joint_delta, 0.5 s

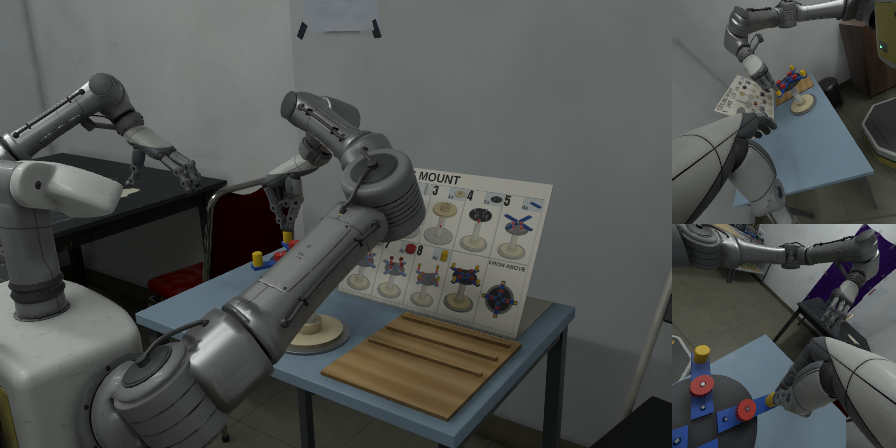R joints 112 33 -72 76 138 -72 -42, 582 115 204, 0 1 -100, -34 94 1, 0, tips 17 43 134, 18 53 135, 7 48 68, -11 46 60. L joints 81 99 -47 95 136 -91 -39, 508 448 235, 0 0 -100, -36 93 0, 104, tips 6 35 118, 25 -136 118, 7 -137 118, -12 -138 114. Torso joints 474. Base. Camera -252 -830 611, 68 66 -31, 68 -73 -5

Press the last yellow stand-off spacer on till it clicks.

R514526501510516480502500t502525488i505476487m500499503r500499502 L502502501503501500503500t500500500m500500500r500500500 B500500500
